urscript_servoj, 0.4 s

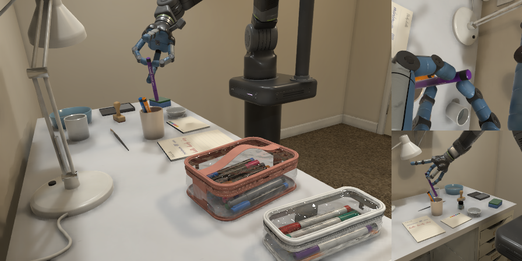R joints -69 33 -73 112 -85 -53 153, 579 208 240, 54 54 -65, 82 -52 25, 9, tips 0 -13 132, 101 0 140, -1 12 132, -57 0 154. Camera 807 1006 329, -39 -86 -34, -90 43 -6
servoj([-1.2122, 0.5766, -1.2734, 1.9588, -1.4898, -0.9328, 2.6770])
rq_move(240)
set_thumb([0.000, -0.013, 0.132])
set_index([0.101, 0.000, 0.140])
set_middle([-0.001, 0.012, 0.132])
set_ring([-0.057, 0.000, 0.154])

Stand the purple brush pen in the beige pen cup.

servoj([-1.1283, 0.5726, -1.2056, 1.9767, -1.3458, -0.9604, 2.6332])
rq_move(255)
set_thumb([0.000, -0.010, 0.130])
set_middle([0.000, 0.008, 0.130])
set_ring([-0.054, -0.001, 0.154])
